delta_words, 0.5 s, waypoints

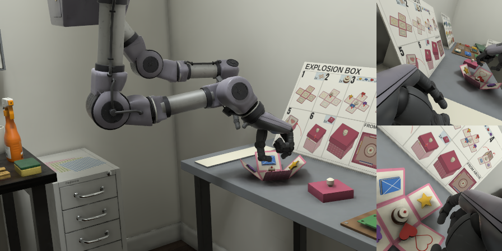R 212 416 1265, 9 98 -19, 93 -1 36, 19, tips 16 23 108, 23 70 109, 5 44 75, -11 40 66, -27 37 60. L 155 405 1625, -29 64 -71, -91 4 41, 0, tips 15 -35 124, 21 -58 126, 5 -43 75, -11 -40 66, -27 -38 60. Base. Camera 478, -1 24 97, 100 5 0

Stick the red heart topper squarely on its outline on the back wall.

R near 2 close 1t500500500i500500500m500501499r500500500l500499499 L near 2 tipaway 0 open 1t500500500i500500501m500500500r500500499l500500499 B495521509
